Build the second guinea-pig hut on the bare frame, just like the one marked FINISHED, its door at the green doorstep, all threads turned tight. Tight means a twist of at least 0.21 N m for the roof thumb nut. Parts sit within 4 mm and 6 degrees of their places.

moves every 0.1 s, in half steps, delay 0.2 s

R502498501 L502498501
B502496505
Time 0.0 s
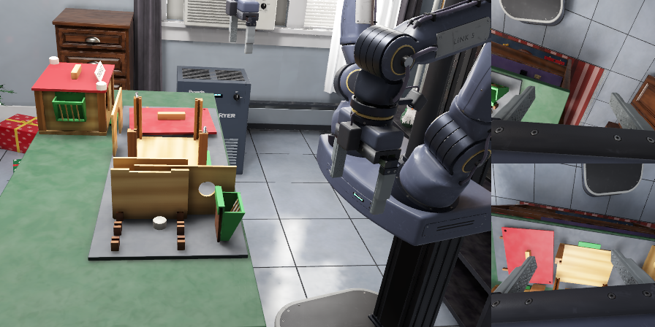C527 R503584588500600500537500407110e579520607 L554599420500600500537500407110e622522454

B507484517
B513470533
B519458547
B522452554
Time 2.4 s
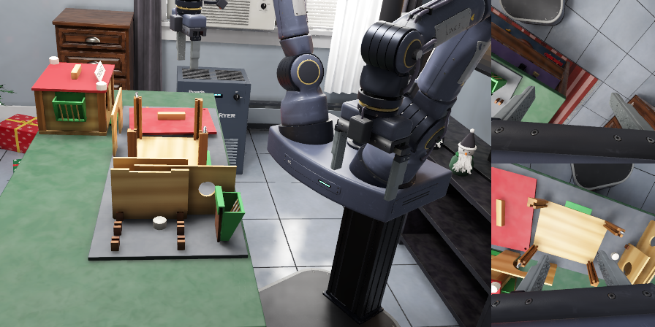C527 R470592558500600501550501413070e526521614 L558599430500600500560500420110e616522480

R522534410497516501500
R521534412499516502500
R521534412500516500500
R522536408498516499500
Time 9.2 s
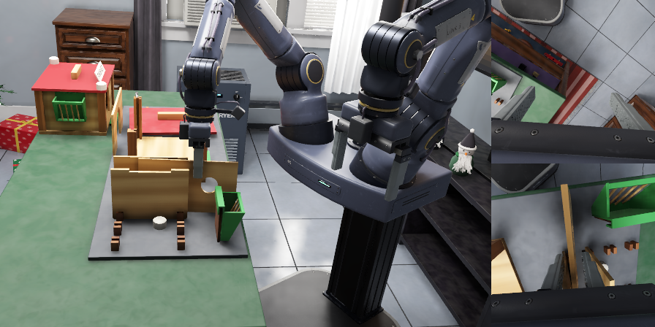C527 R484639498502599485508485401018e492539573 L559599430500600500560500420110e616522480

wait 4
R501498503
hold
hold
R501474503
R501446503
R501414503
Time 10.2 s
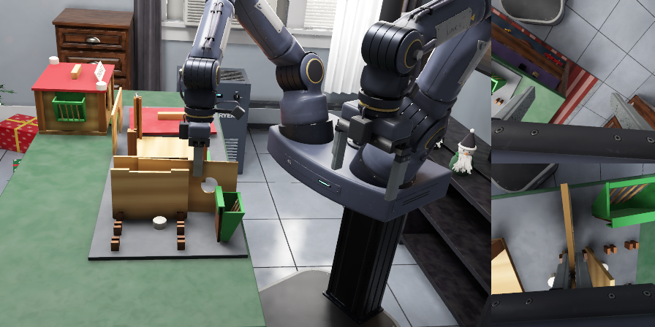C527 R484639498502599485508485402006e492539573 L559599430500600500560500420110e616522480

R503398503
R502388501
R499390502
R491396512502508501500e519484524
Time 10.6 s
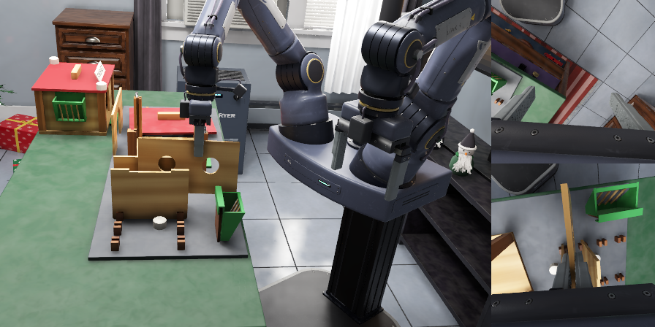C527 R484623498502599485508484402006e497534578 L559599430500600500560500420110e616522480

R482410525503520499500
R461436545503536499500
R446466563503548497500
R437486575504558495500
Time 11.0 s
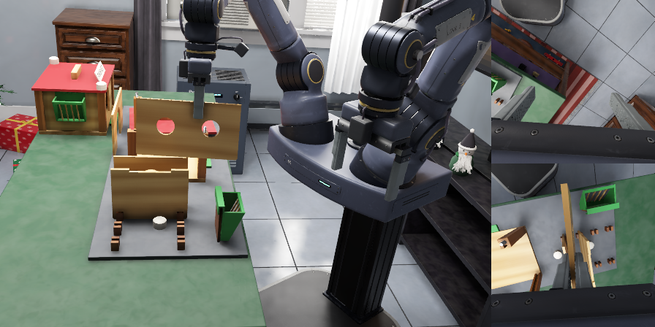C527 R482601501501599485501485401006e502529584 L559599430500600500560500420110e616522480

R435496576506560496500
R434500578506562496500
R435500576506560496500
R437498575505558498500
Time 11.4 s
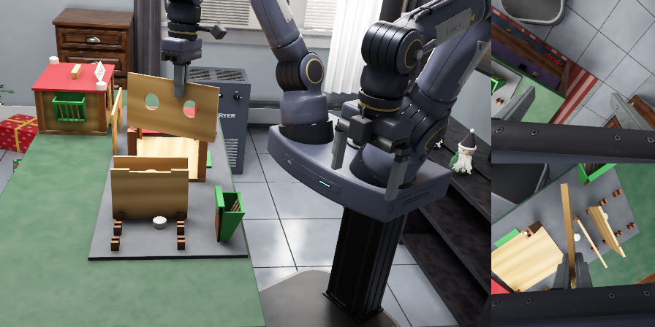C527 R469597515499599489462489408006e505527591 L559599430500600500560500420110e616522480

R435498576505560498500
R437498576506560496500
R437498576506560496500
R437498575506558496500
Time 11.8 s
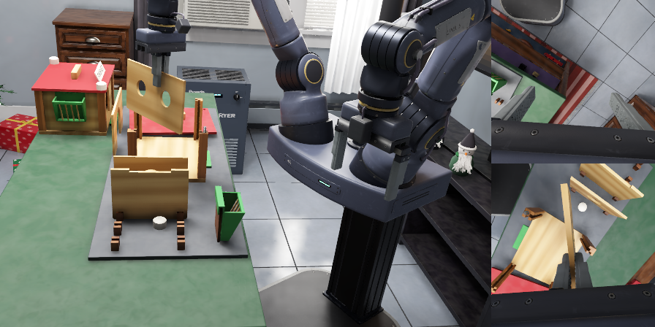C527 R455597531498600493425494434006e506527595 L559599430500600500560500420110e616522480

R441498572505556498500
R455500556503544497500
R470498540503532499500e483510504
R483498521
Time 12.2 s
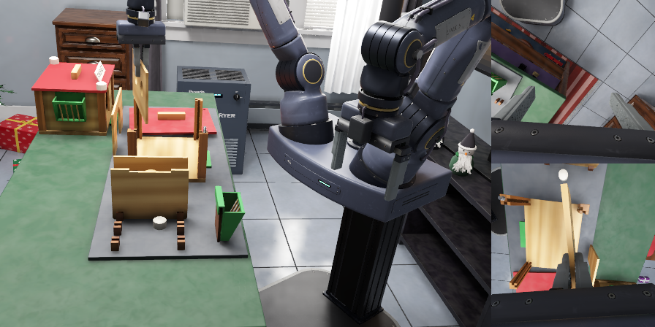C527 R441597547499600498404499472006e503528595 L559599430500600500560500420110e616522480

R495498507502504501500
hold
hold
hold
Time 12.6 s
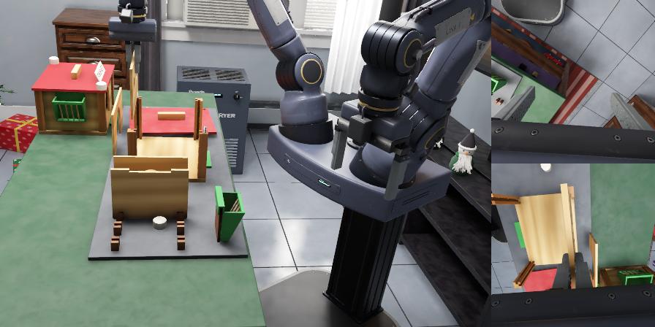C527 R436597552500600500401500486006e501530596 L559599430500600500560500420110e616522480

hold
R502516501
R503532499
R503534499500502500500
R502526501
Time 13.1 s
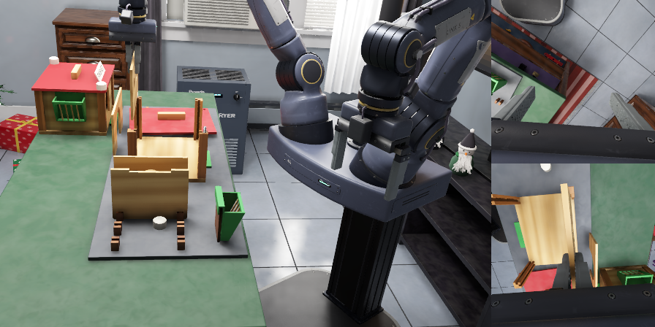C527 R436598552500600500401500486006e501530596 L559599430500600500560500420110e616522480

R504530501
R502540501
R502560501
R502580501
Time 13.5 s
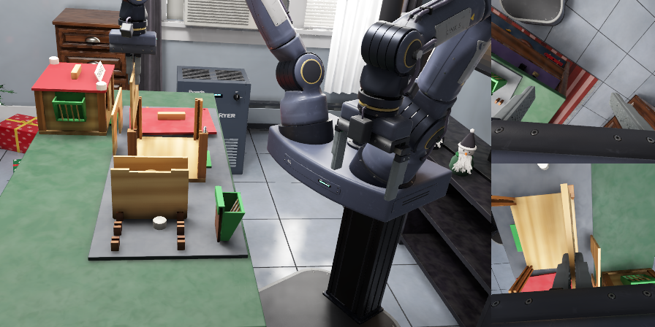C527 R437606551500600500401500487006e500530595 L559599430500600500560500420110e616522480

R502588501
R501586503
R501570503
R502552501
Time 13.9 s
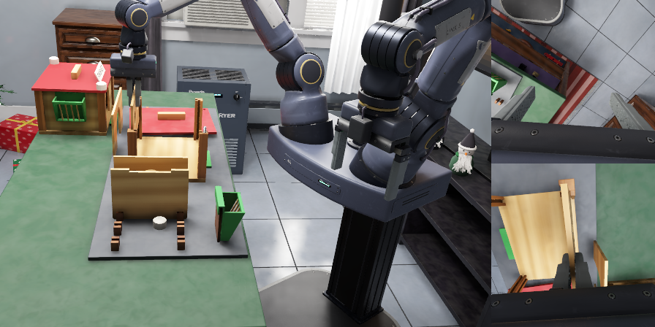C527 R437624551500600500401500487006e494534593 L559599430500600500560500420110e616522480

R502534501
R502522501
hold
hold
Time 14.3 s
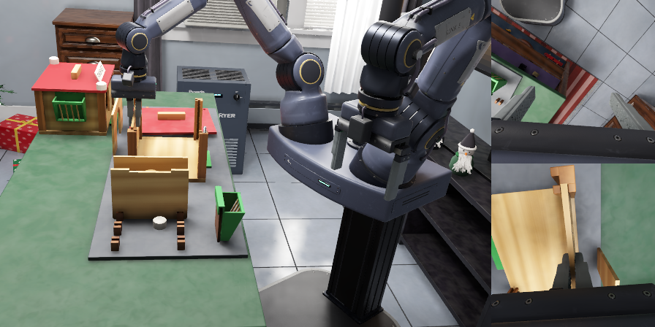C527 R437634551500600500401500487006e492537592 L559599430500600500560500420110e616522480

R502500501500500500526
hold
hold
hold
hold
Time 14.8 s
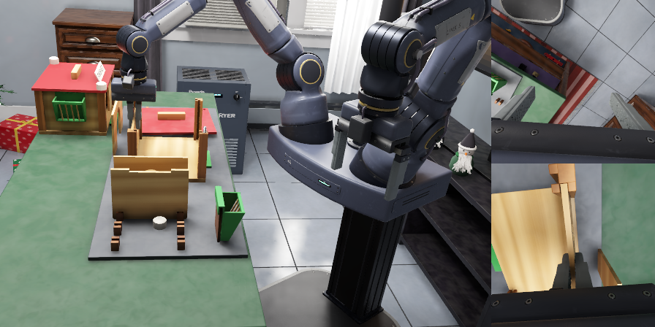C527 R437636551500600500401500487006e491537591 L559599430500600500560500420110e616522480

hold
R501498503
hold
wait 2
R502478501
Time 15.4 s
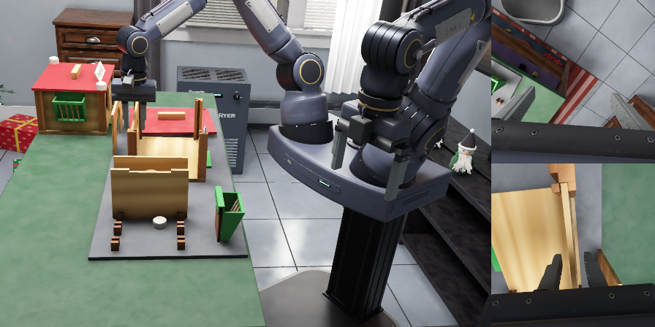C527 R436636551500600500401500487032e491537591 L559599430500600500560500420110e616522480

R502452501
R502428501
R503418499500498500500
R508430486500488500500e514488508
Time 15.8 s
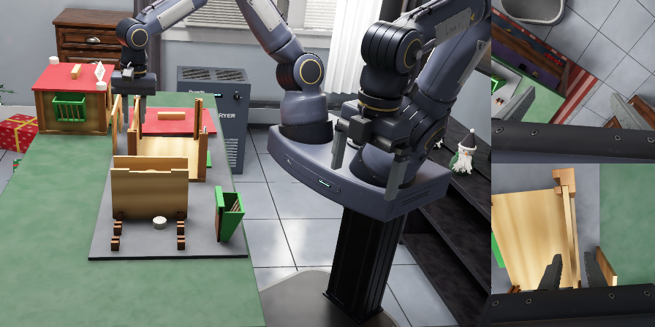C527 R436629551500600500401500487032e493536592 L559599430500600500560500420110e616522480

R513452466500478500500e504498500
R519478443500462500500
R527500423500448500500
R532512411500440500500
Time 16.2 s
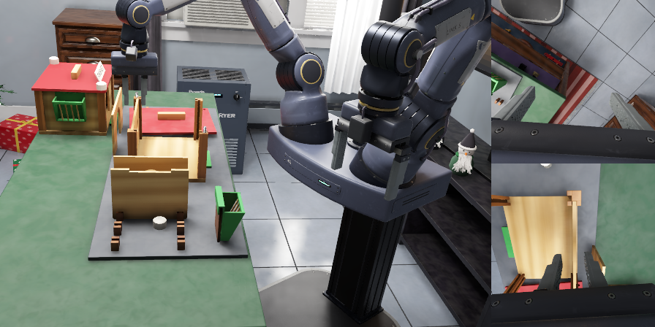C527 R438616546500600500403500475032e496533594 L559599430500600500560500420110e616522480

R533512408500436500500
R534512404500434500500
R534512406500436500500
R534512404500436500500
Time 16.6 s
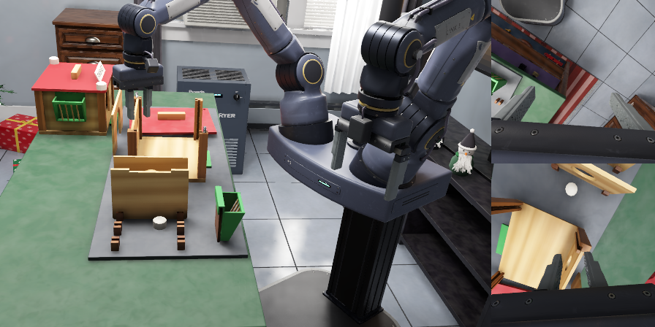C527 R445619527500600500424500435032e493536586 L559599430500600500560500420110e616522480

R534512406499436502500
R534512406497436501500
R531512407498436499500e483542438
R530512409500438500500e486546435
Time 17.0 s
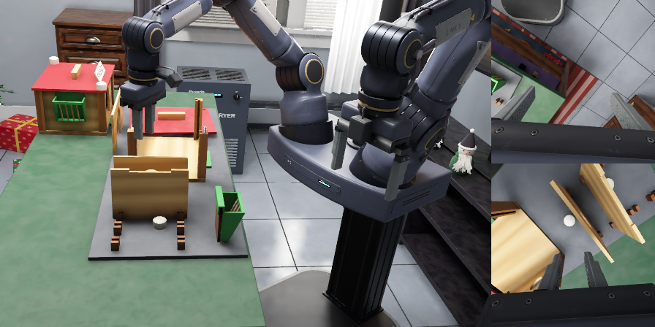C527 R451622507500600500462500408032e490541574 L559599430500600500560500420110e616522480

R529512419499444502500
R524508438499456502500
R515504461500472500500
R507500481498486499500
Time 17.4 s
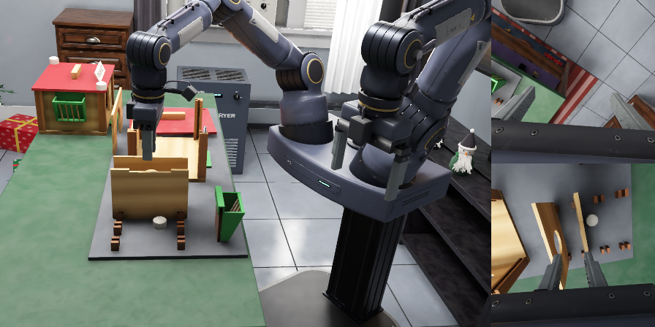C527 R458624488500600500505500400032e488550560 L559599430500600500560500420110e616522480

hold
R501498503
hold
R501502503
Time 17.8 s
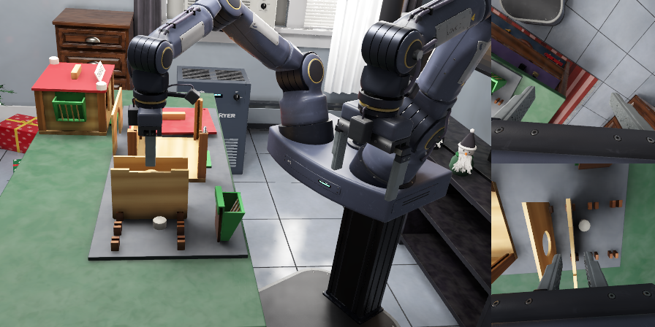C527 R459625484500600500514500401032e488552556 L559599430500600500560500420110e616522480

R501522503
R499542502502500501500
R499556502
R499558502500502500468
R500548504500502500500
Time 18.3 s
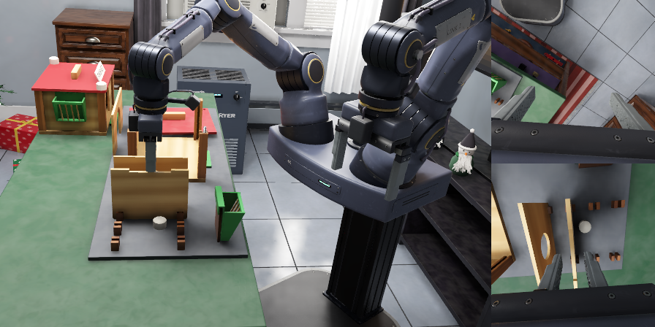C527 R459630484500600500514500401032e488554555 L559599430500600500560500420110e616522480

R500530504
R501514503
hold
hold
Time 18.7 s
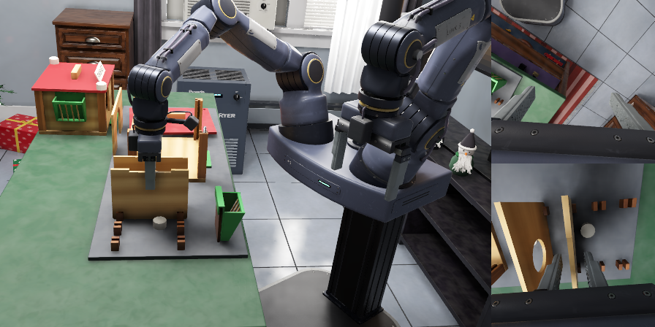C527 R459640484500600501513501401031e486557554 L559599430500600500560500420110e616522480

hold
hold
hold
R501476503
R501450503
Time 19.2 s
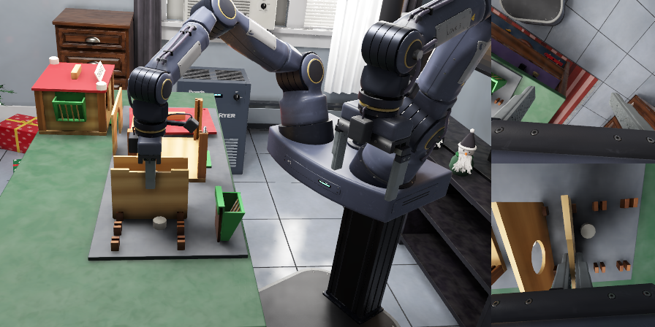C527 R459640484500600500513500401006e486558554 L559599430500600500560500420110e616522480

R501424503
R501408503
R502398511e511472515
R503402525
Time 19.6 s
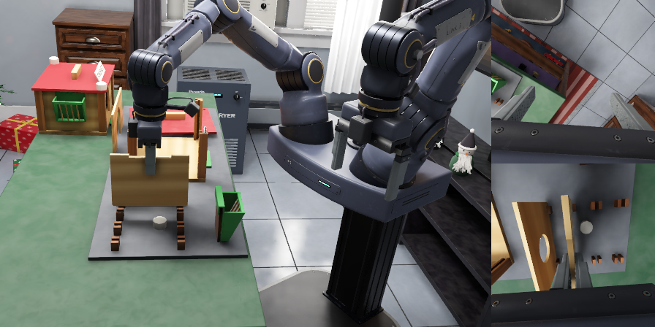C527 R459629484500600500513500401006e488554555 L559599430500600500560500420110e616522480

R501406541
R505416555
R506430573
R506444586
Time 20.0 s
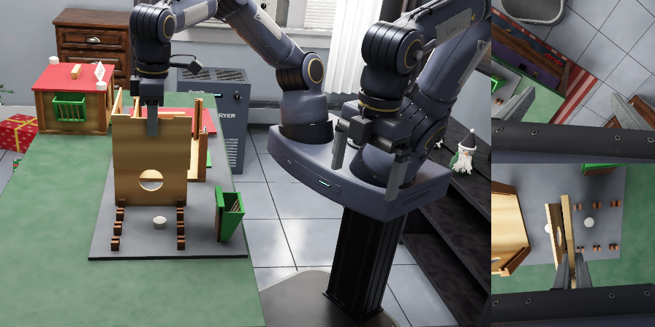C527 R459608490500600500513500401006e491546560 L559599430500600500560500420110e616522480

R507458595
R507466599500500500500
R507470599
R507474595
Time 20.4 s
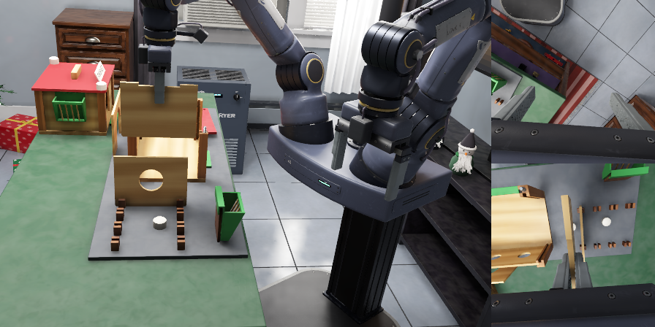C527 R460597508500600500513500401006e495536576 L559599430500600500560500420110e616522480

R506490579
R506508562
R504524536
R502528516
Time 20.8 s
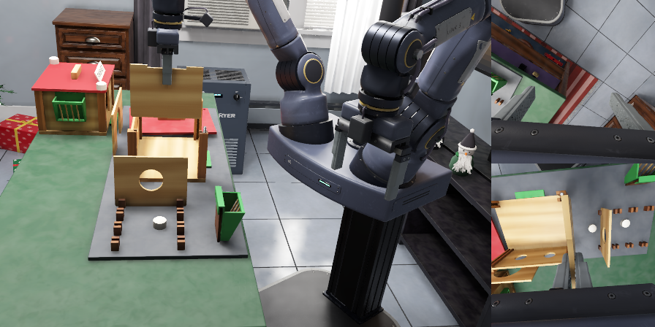C527 R461594527500600500514500401006e502529593 L559599430500600500560500420110e616522480

R500520504
hold
hold
hold
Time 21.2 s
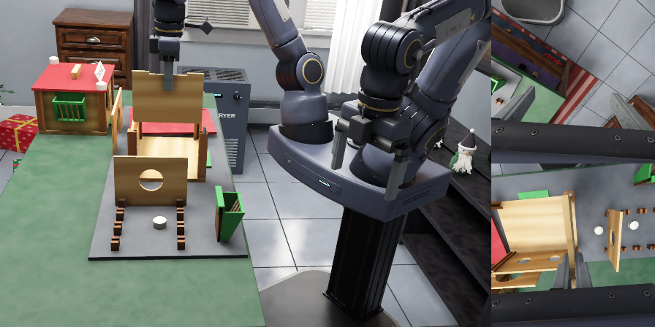C527 R461599530500600500514500401006e503528596 L559599430500600500560500420110e616522480

R503514503
R506530502e490508503
R504534501
R501528503
R501530503
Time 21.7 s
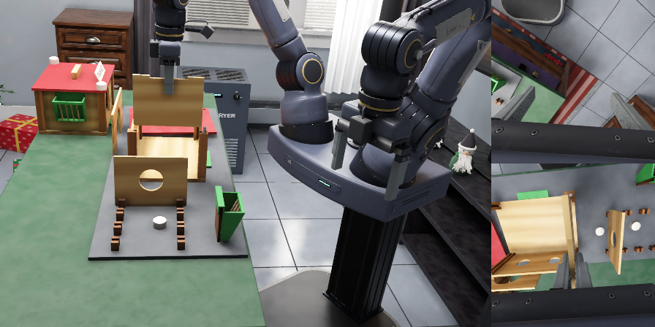C527 R462602530500600500513500401006e502529596 L559599430500600500560500420110e616522480

R503540503
R502560501
R502580501
R500588500
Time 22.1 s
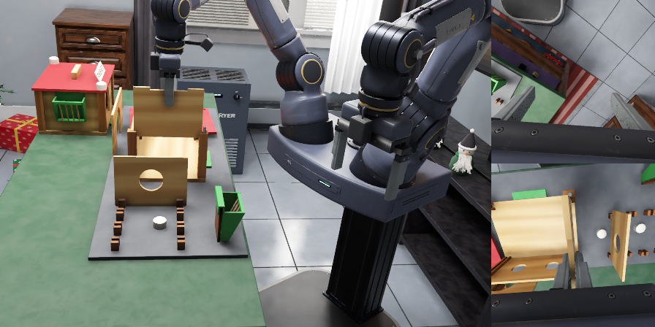C527 R462610530500600500514500401006e500530595 L559599430500600500560500420110e616522480

R501586503
R501570503
R501550503
R502534501
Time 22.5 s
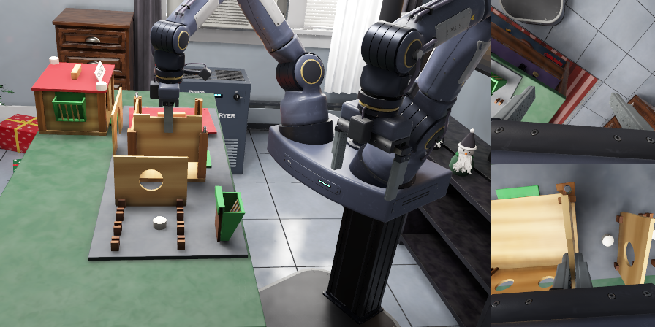C527 R462629530500600500513500401006e495534592 L559599430500600500560500420110e616522480

R502520501
R502510501
hold
hold
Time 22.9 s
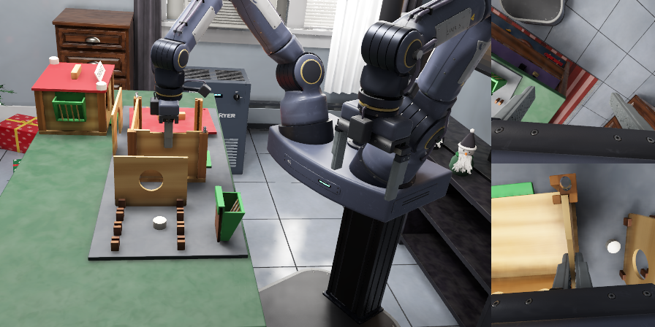C527 R462637530500600500514500401006e492537589 L559599430500600500560500420110e616522480

R501500503500500500526
hold
hold
hold
hold
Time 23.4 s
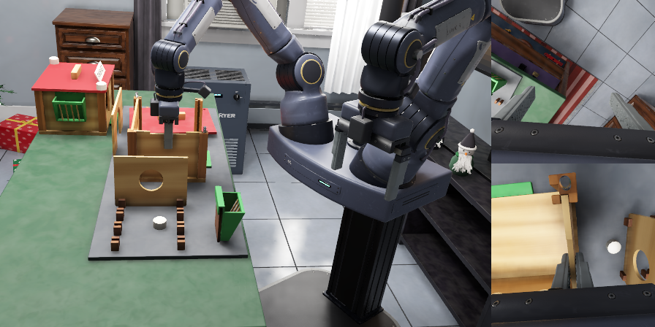C527 R462638530500600500514500401015e492537589 L559599430500600500560500420110e616522480

hold
R502498501
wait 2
R502474501
R502448501
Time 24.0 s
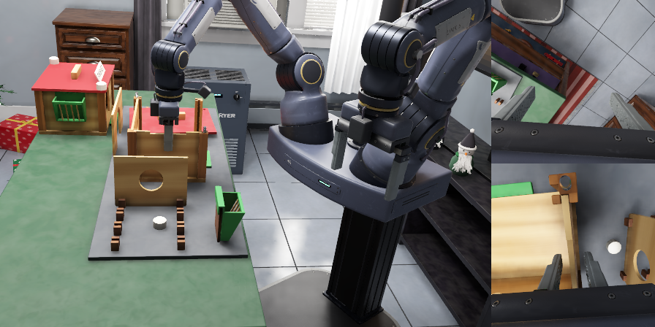C527 R462638530500600500513500401032e492537589 L559599430500600500560500420110e616522480

R502424501e520482520
R501416496
R497434480498500499500
R493462457
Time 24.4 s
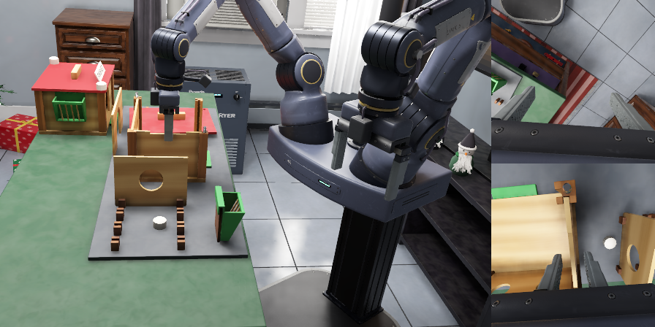C527 R462628530500600500514500401032e495534592 L559599430500600500560500420110e616522480

R488496431496500499500
R486516409494500500500
R485524404494500500500
R486522407
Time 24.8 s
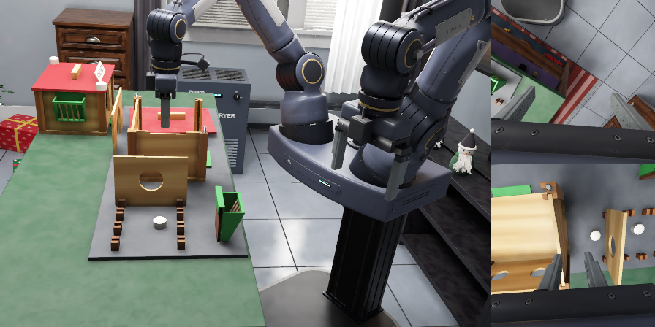C527 R460619521500600498514498401032e494535588 L559599430500600500560500420110e616522480

R489516427496500500500
R493512450496500500500
R496506477
hold
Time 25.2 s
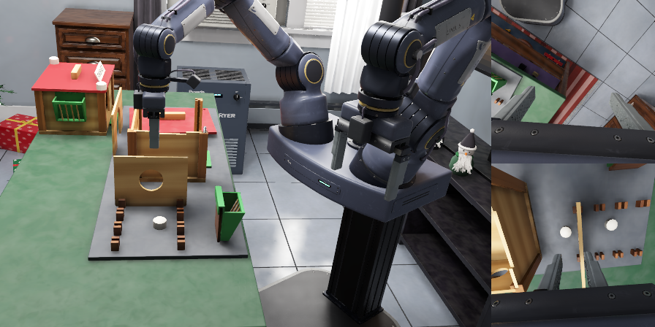C527 R457624502501600495514495401032e488543573 L559599430500600500560500420110e616522480

hold
hold
R501498503
R501502503
R501518503
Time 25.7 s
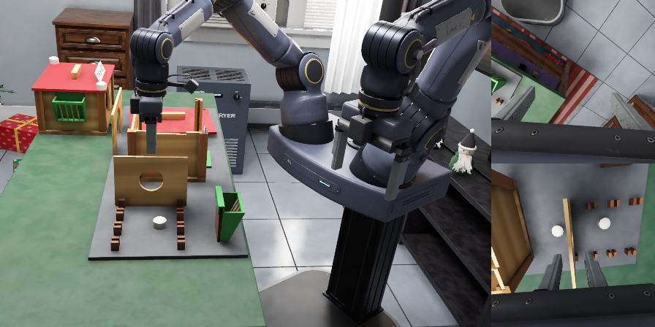C527 R457625499501600494514494401032e488545571 L559599430500600500560500420110e616522480

R499538502
R499548502
R501550503500500500468
R501542503e486520497
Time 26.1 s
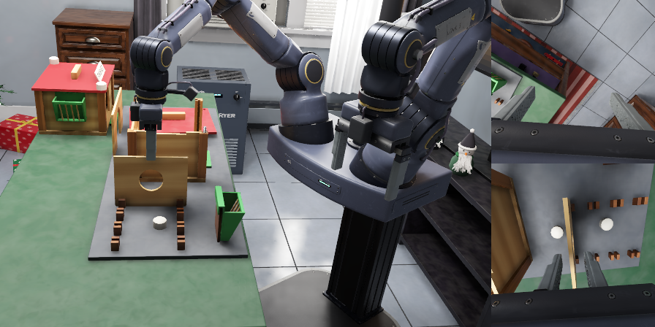C527 R457631499501600494514494401032e487546570 L559599430500600500560500420110e616522480

R501530503
R501514503
hold
hold
